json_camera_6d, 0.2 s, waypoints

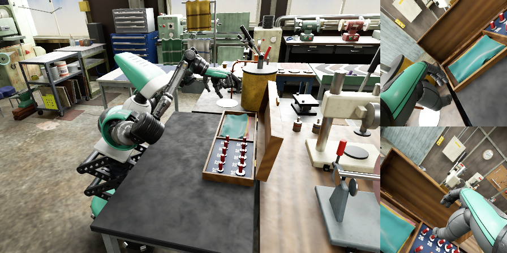R 166 -144 1019, 40 85 35, 90 -29 -32, 59, tips 15 10 124, 24 84 125, 7 84 126, -10 41 66, -22 39 59. L 124 -200 1301, 16 89 43, -91 -3 41, 28, tips 15 -25 124, 24 -68 126, 6 -68 125, -10 -40 66, -21 -39 59. Base. Camera 606, -3 -88 -47
{"right": {"position": [0.166, -0.144, 1.019], "rotation": [0.168, -0.440, 0.882, 0.902, -0.293, -0.318], "gripper": 0.059, "thumb": [0.015, 0.010, 0.124], "index": [0.024, 0.084, 0.125], "middle": [0.007, 0.084, 0.126], "ring": [-0.010, 0.041, 0.066], "little": [-0.022, 0.039, 0.059]}, "left": {"position": [0.124, -0.200, 1.301], "rotation": [-0.374, 0.462, -0.804, -0.913, -0.031, 0.407], "gripper": 0.028, "thumb": [0.015, -0.025, 0.124], "index": [0.024, -0.068, 0.126], "middle": [0.006, -0.068, 0.125], "ring": [-0.010, -0.040, 0.066], "little": [-0.021, -0.039, 0.059]}, "base": [0.000, 0.000, 0.000]}

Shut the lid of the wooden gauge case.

{"right": {"position": [0.200, -0.140, 1.013], "rotation": [0.186, -0.447, 0.875, 0.892, -0.297, -0.341], "gripper": 0.061, "thumb": [0.015, 0.009, 0.124], "index": [0.024, 0.085, 0.125], "middle": [0.007, 0.085, 0.126], "ring": [-0.010, 0.041, 0.066], "little": [-0.021, 0.040, 0.058]}, "left": {"position": [0.124, -0.200, 1.301], "rotation": [-0.374, 0.462, -0.804, -0.913, -0.031, 0.407], "gripper": 0.029, "thumb": [0.015, -0.025, 0.124], "index": [0.024, -0.068, 0.126], "middle": [0.006, -0.068, 0.125], "ring": [-0.010, -0.040, 0.066], "little": [-0.021, -0.039, 0.059]}, "base": [0.000, 0.000, 0.000]}
